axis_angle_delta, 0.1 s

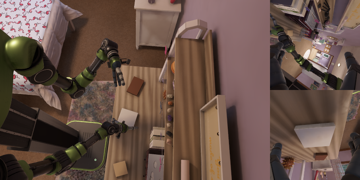R 440 140 70, 9 41 -91, -98 21 0, 126, tips 0 -95 133, 12 92 134, -12 93 134. L 428 251 574, 30 -87 -39, 27 -32 91, 126, tips 0 88 137, 12 -87 138, -12 -87 138. Camera 540 -133 1539, -3 35 -94, 100 9 0

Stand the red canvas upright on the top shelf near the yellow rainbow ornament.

right position: 0.1 0.8 -0.2; rotation: 0.61 -0.49 -0.62 0.8; thumb: 0.0 0.0 0.0; index: 0.0 0.1 -0.1; middle: 0.0 0.1 -0.1
left position: 0.0 0.0 0.0; thumb: 0.0 0.0 0.0; index: 0.0 0.0 0.0; middle: 0.0 0.0 0.0
